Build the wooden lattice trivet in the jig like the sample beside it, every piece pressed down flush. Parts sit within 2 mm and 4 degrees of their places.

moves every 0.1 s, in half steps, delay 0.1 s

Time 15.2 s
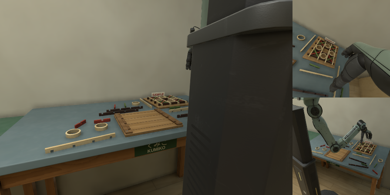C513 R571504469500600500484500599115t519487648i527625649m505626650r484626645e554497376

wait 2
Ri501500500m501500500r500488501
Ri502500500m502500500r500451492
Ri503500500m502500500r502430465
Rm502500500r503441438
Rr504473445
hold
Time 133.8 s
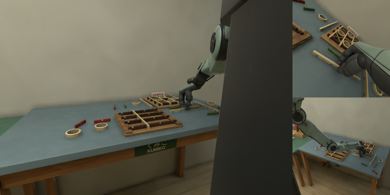C513 R562563468500600500459500591004t519545649i531567651m509569651r487548577e562484361

Rr500500497
hold
R500498500r500501498
R500490500
R500480500
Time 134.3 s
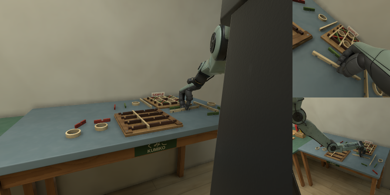C513 R562563468500600500459500591004t519544649i531567650m508568650r487549573e562484361

R500466500
R499456498m500497499r500501499
R493454495500494500500
R486460488500486500500
R473472476501470502500
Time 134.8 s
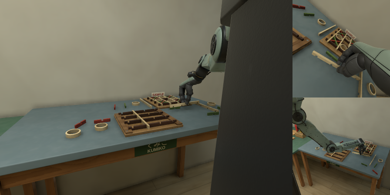C513 R561554467500600500458500591004t519544649i531567650m508568650r487550571e561486358

R460486463501456502500
R451494455501448502500
R444498450500442503500
R443502448501438504500
R443502448501436504500
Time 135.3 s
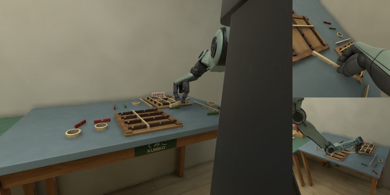C513 R550550457499600502425498566004t519544649i531567650m508568650r487550571e560488356

R442502447498436504500
R442500447498438504500
R442500447498438504500
R443500448498438504500
R446504451498440504500
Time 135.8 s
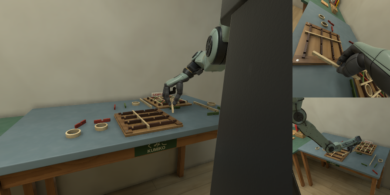C513 R535550442496600501401496513004t519544649i531567650m508568650r487550571e557487358

R449508456498446504500
R460514466497460503500
R475518479498474501500
R488518489498486501500
R496514495
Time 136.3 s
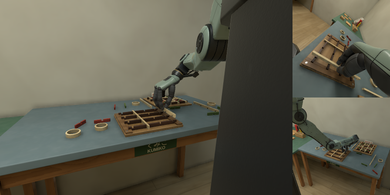C513 R523553432494600498405493470004t519544649i531567650m508568650r487550571e552484362

hold
R500502500
hold
hold
R500506500
R500510500502500499500
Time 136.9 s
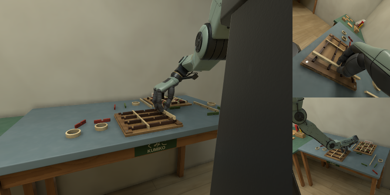C513 R523555431493600497405493469004t519544649i531567650m508568650r487550571e551484363

R500512500
R500512500
R500512500501500502500
R500510500
R500508500
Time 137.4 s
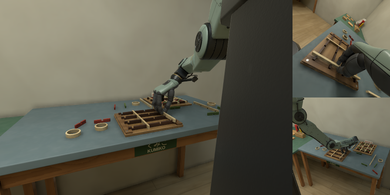C513 R523558431493600498405493469004t519544649i531567650m508568650r487550571e551484363

R500506500
R500504500
hold
Rt500507499m500496498
hold
